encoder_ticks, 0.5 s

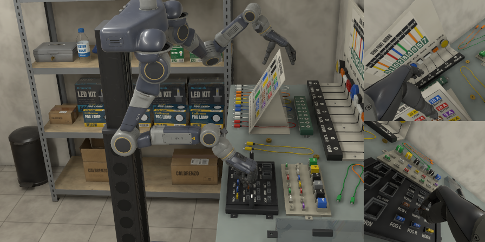R joints -9 -20 11 111 0 -50 6, 390 -227 46, 7 -1 -100, 99 -10 7, 0, tips 16 41 124, 18 54 126, 6 45 63, -11 43 56, -22 42 51. L joints 56 58 -49 105 46 -98 19, 510 302 323, 0 0 -100, -100 0 0, 96, tips 15 12 123, 21 -106 124, 4 -106 125, -13 -107 122, -28 -104 102. Torso joints 730. Base. Camera 406 -1758 1035, -14 89 -43, 99 13 -5
1945,1819,2174,3315,2048,1474,2115,0,16,41,124,18,54,126,6,45,63,-11,43,56,-22,42,51,2685,2713,1485,3240,2566,938,2262,96,15,12,123,21,-106,124,4,-106,125,-13,-107,122,-28,-104,102,730,0,0,2048

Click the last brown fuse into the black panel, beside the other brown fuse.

1949,1815,2164,3298,2032,1495,2136,0,21,63,114,20,32,115,6,45,62,-11,44,55,-21,42,51,2685,2713,1485,3240,2566,938,2262,96,15,12,123,21,-106,124,4,-106,125,-13,-107,122,-28,-104,102,730,0,0,2048
